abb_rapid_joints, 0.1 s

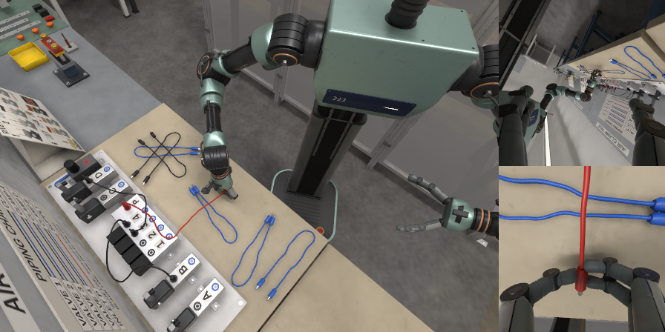R joints -28 48 117 45 -79 138, 300 -372 848, 2 7 -100, -47 -88 -7, 6, tips 0 -13 128, 12 10 130, -12 11 131. L joints -14 51 116 -62 86 27, 302 187 1063, -23 -91 -35, 93 -10 -36, 126, tips 0 75 145, 12 -74 147, -12 -74 147. Torso joints 803. Base. Camera 706 -206 1780, -50 -10 -86, -22 97 2
T_ROB_R: MoveAbsJ [-27.6,47.9,117.4,44.9,-79.5,138.0], vmax, fine, tool0;
T_ROB_R: g_MoveTo 6.3;
T_ROB_R: Set_thumb [0.0,-13.0,128.0];
T_ROB_R: Set_index [11.5,10.1,129.6];
T_ROB_R: Set_middle [-11.5,10.7,130.6];
T_ROB_L: MoveAbsJ [-14.1,50.8,115.8,-61.7,85.8,27.2], vmax, fine, tool0;
T_ROB_L: g_MoveTo 126.1;
T_ROB_L: Set_thumb [0.0,75.1,145.5];
T_ROB_L: Set_index [11.5,-74.1,146.5];
T_ROB_L: Set_middle [-11.5,-74.1,146.5];
Set_torso [803.1];
Set_base [0.0,0.0,0.0];

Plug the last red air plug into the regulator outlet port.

T_ROB_R: MoveAbsJ [-28.6,52.3,120.5,49.2,-72.8,131.1], vmax, fine, tool0;
T_ROB_R: g_MoveTo 0.0;
T_ROB_R: Set_thumb [0.0,-0.9,120.6];
T_ROB_R: Set_index [11.5,-0.1,124.2];
T_ROB_R: Set_middle [-11.5,-1.6,124.0];
Set_base [-0.1,-0.2,0.0];
